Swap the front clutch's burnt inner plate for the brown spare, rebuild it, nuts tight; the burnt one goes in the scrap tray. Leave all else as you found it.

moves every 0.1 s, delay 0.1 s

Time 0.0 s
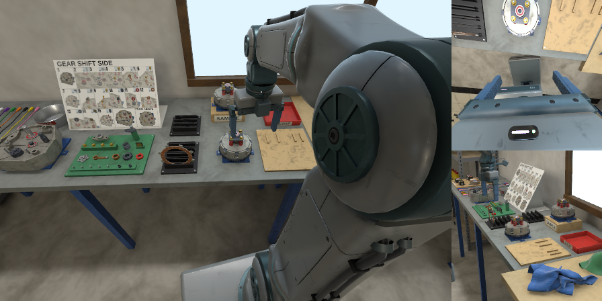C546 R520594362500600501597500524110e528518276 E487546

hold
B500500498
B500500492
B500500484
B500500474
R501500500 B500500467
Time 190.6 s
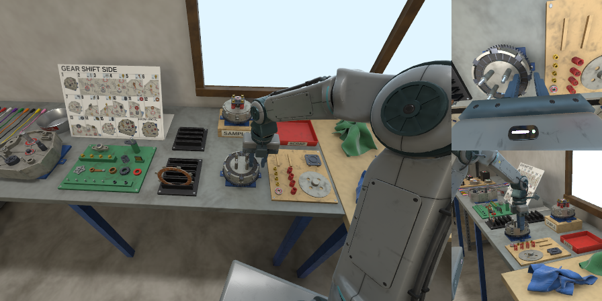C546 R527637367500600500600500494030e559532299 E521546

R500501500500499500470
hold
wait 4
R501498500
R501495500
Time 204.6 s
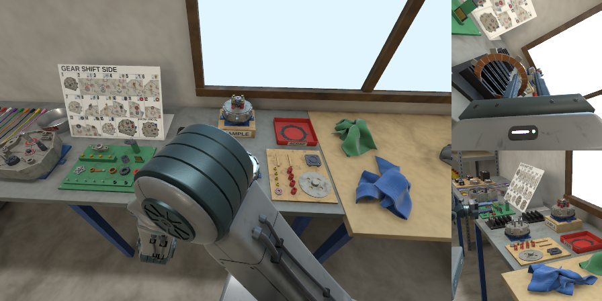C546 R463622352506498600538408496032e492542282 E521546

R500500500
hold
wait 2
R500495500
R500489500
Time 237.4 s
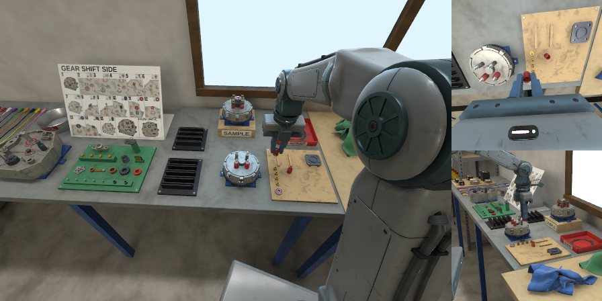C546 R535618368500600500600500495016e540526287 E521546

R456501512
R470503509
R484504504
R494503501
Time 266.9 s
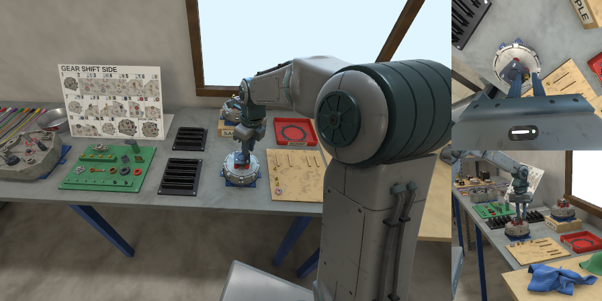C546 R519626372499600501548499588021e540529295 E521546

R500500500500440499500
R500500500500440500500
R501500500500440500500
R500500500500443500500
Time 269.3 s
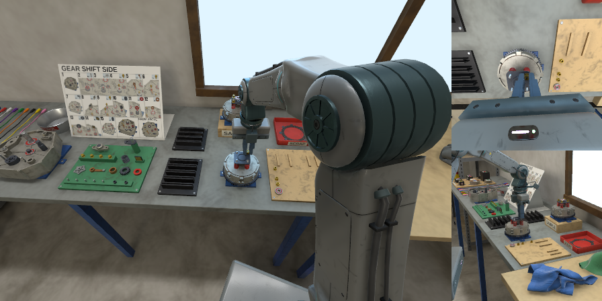C546 R519626372500600501598500479009e533529294 E521546

R500500502501560500500
R501500502501560500500
R501500502501560500500
R501500501501560500500
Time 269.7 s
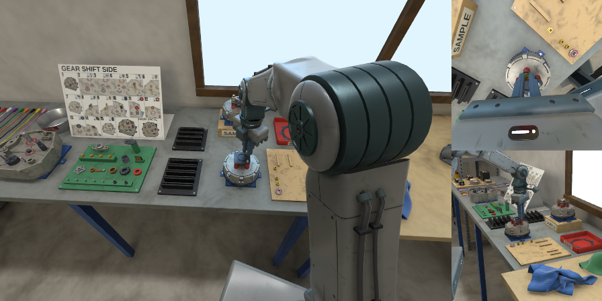C546 R518626372500600501545501411009e529530293 E521546

R501500501501560500500
R501500501500560500500
R501500501500560500500
R501500501500557500500
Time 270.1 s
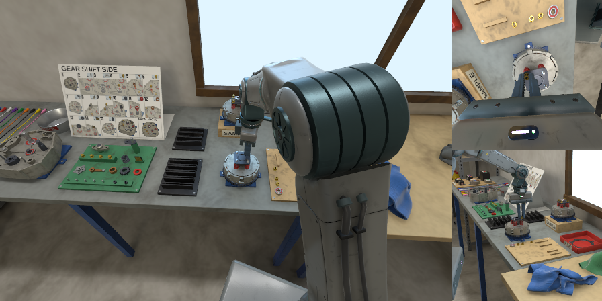C546 R518626372500600501459501409009e524531292 E521546

R501500501500550500500e486503498
R501500501501535500500
R501500501501516500500
hold
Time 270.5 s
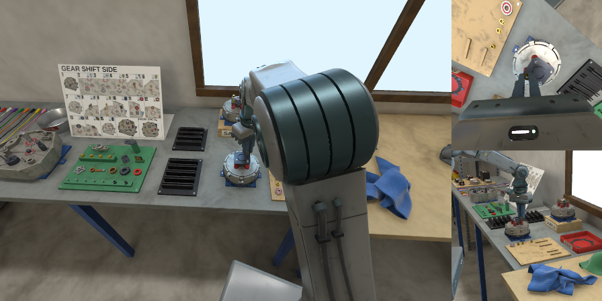C546 R519626373500600501413500450009e520532291 E521546

R501500500500500500500
hold
R501500500500499500512
hold
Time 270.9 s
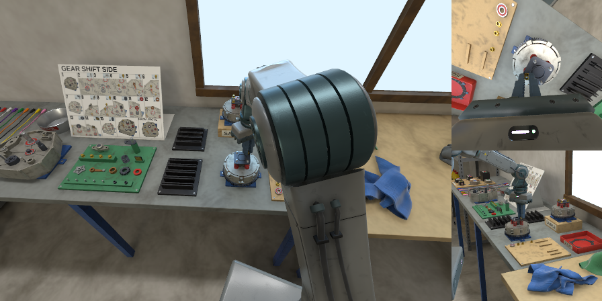C546 R519626373500600501412500452014e520532291 E521546

R500500500
R500500500500500500500
R500500500500487500500
R500500500500463500500
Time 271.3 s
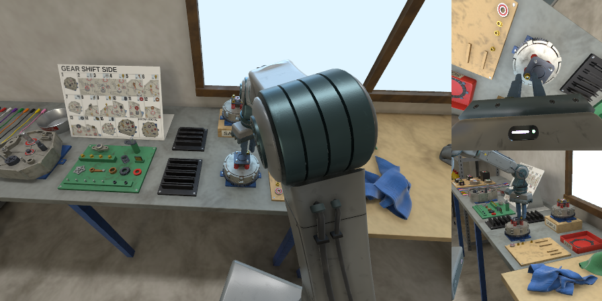C546 R519626373500600501416500445021e520531291 E521546

R500500500500446500500
R500499500500441500500
R500499499500440500500
R500500499500440500500
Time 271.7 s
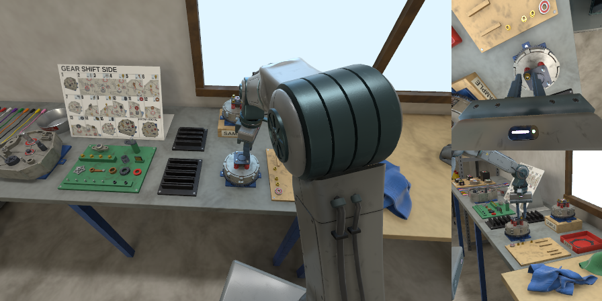C546 R519626373500600501485501401021e526530292 E521546

R500500500500440500500
R500500500501440500500
R500500500501440500500
R501500500500440499500
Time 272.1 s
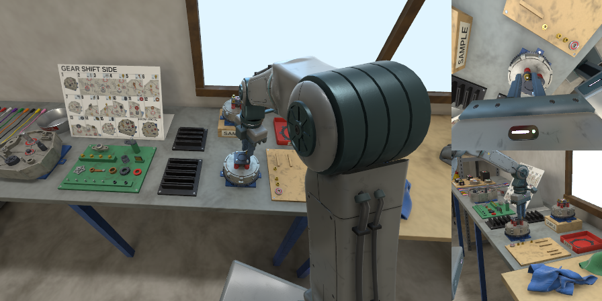C546 R518626373499600501568501426021e531529293 E521546

R500500500500440499500
R500500500500440500500
R500500499500440500500
R501500500500440500500
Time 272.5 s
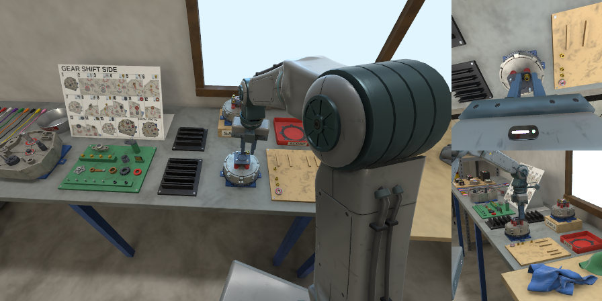C546 R519626372500600501600500507021e536529294 E521546

R500500500500440499500e506501502
R500500500500440499500
R500500500500440500500
R501500500500440500500
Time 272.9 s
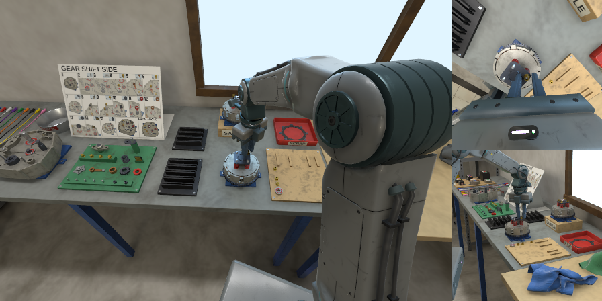C546 R519626373500600501557499582021e539529295 E521546

R501500500500440500500
R499500499500440500500
R500500500500440499500
R500500500500440499500
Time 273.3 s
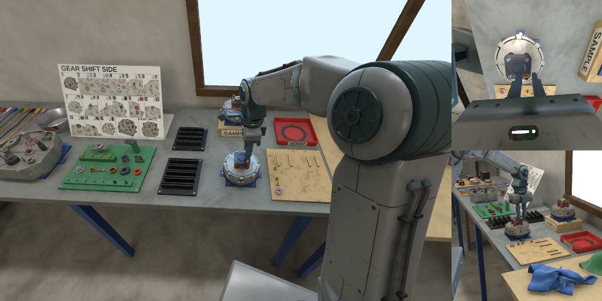C546 R519626372500600501472499596021e544530296 E521546

R500500500500443500500
R500500500500450500500
R501500499500465500479
R500500500500484500500
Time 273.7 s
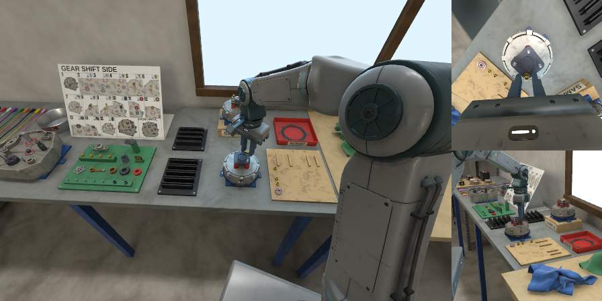C546 R519626372500600501416500554010e548530297 E521546

hold
R500500500
R500500500500513500500
R500500500500537501500
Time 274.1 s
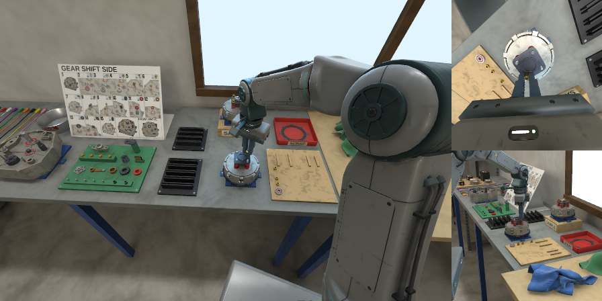C546 R519626372500600501418500557009e548530297 E521546

R500500500500554501500
R500500500500560500500
R500500500500560500500
R500500500500560500500
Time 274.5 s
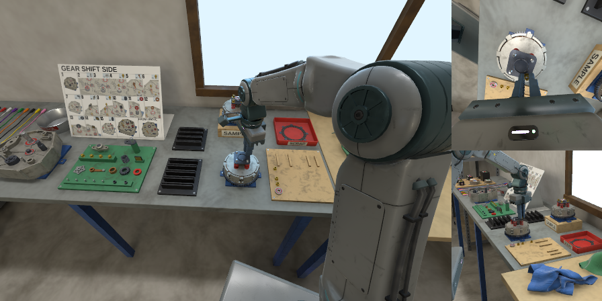C546 R519626372500600501488499599009e543530296 E521546

R500500500500560500500e486499497
R500500501500560500500
R500500501500560501500
R500499501500560501500
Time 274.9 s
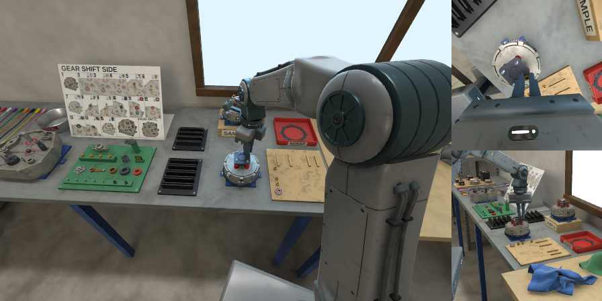C546 R519626372500600501570499571009e538529295 E521546

R500499501500560500500
R500499501500560500500
R500499501500560500500
R500499501501560500500
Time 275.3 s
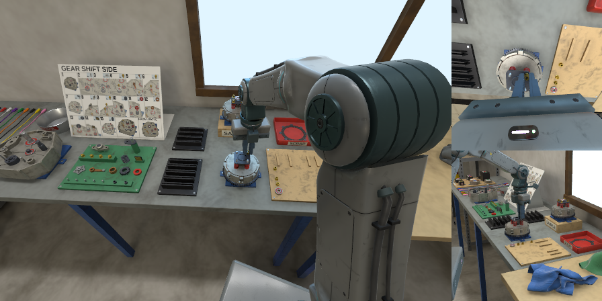C546 R519626372500600500600500490009e534529294 E521546

R500499501501560500500
R500499501500560500500
R500499501500560501500
R501499501501561500500
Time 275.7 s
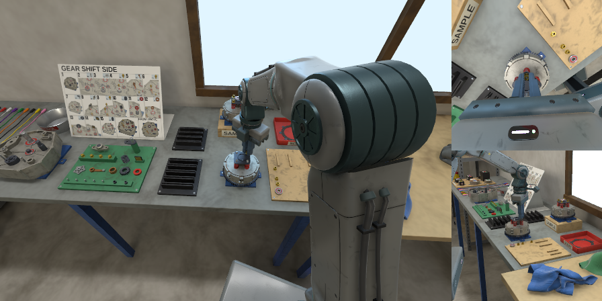C546 R519626372500600501555501416009e530530293 E521546

R501499501501561500500e486501497
R501499501500560500500
R501499501500560500500
R501499501500560500500
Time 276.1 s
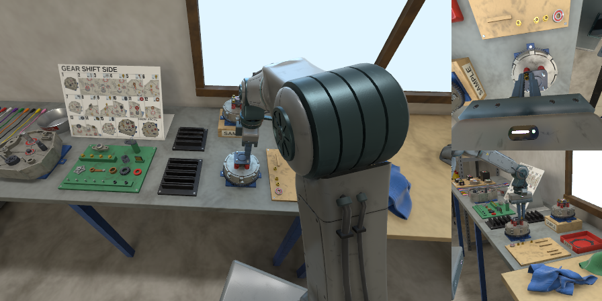C546 R519626372500600501469501405009e525531292 E521546

R501499501500556500500
R500499501501549500500
R500499501501535500500
R500499501500517500500
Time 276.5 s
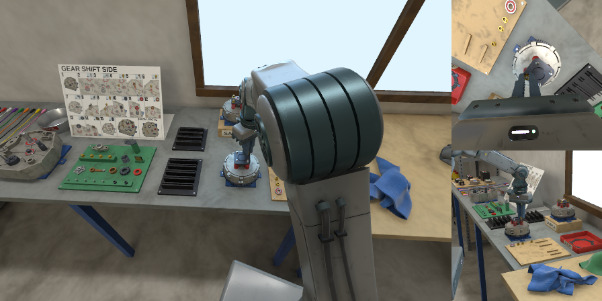C546 R518626372500600501415500448009e520531291 E521546

hold
hold
R501499501501499500512
hold
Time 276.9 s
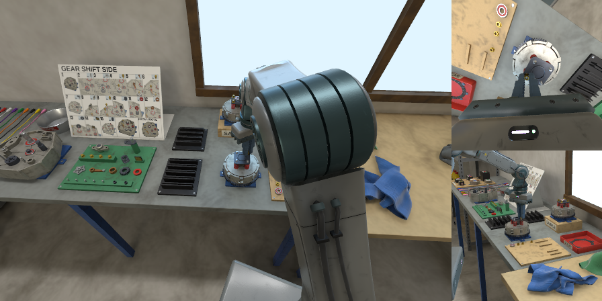C546 R519626373500600501412501452021e520531291 E521546

R500500499500495500500
R500500499500475500500
R500500499500453500500
R500500500500442500500
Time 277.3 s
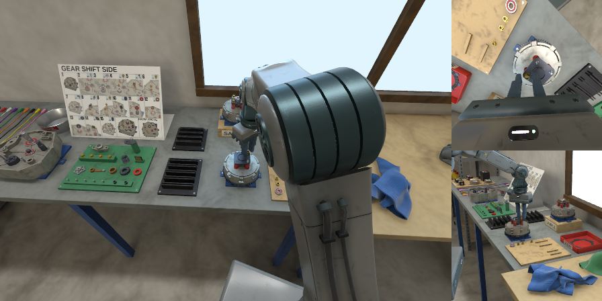C546 R519626372500600501435501424021e523531292 E521546

R500500500500440499500
R500500500500440499500
R500500500500440500500
R500499500500440500500
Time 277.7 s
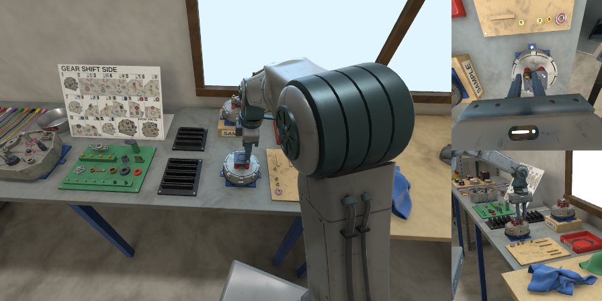C546 R518626373500600501519501402021e528530293 E521546

R501499500500440500500
R500500499500440500500
R500501500500440500500
R500500500500440499500e507500502
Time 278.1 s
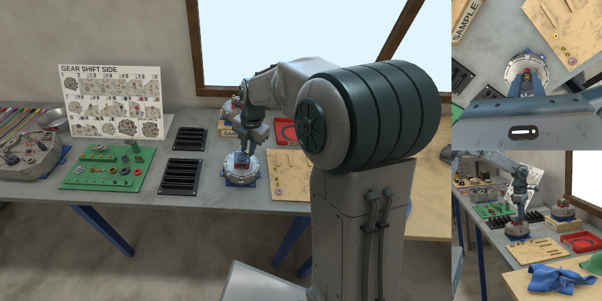C546 R518626372500600501588501453021e533529294 E521546

R501500500500440499500
R500500499500440500500
R501500500500440500500
R500500500500440500500
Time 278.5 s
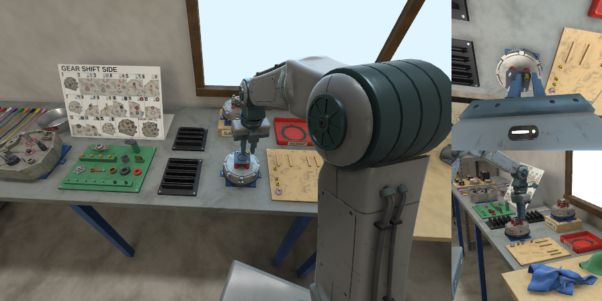C546 R519626372500600501592500539021e537529294 E521546

R499500500500440500500
R500500500500440499500
R501500500500440499500
R500500500500440500500
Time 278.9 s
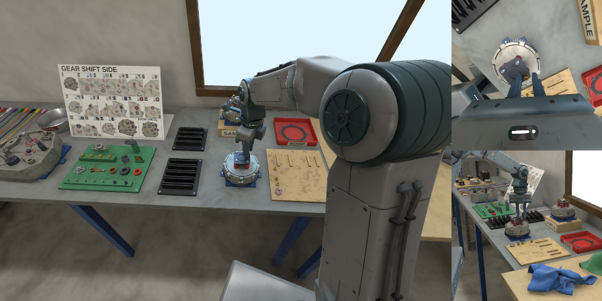C546 R519626372500600501527499596021e541530296 E521546

R500500500500440500500
R500500499500440500500e507501501
R500500499500441500500
R500499500500447500500
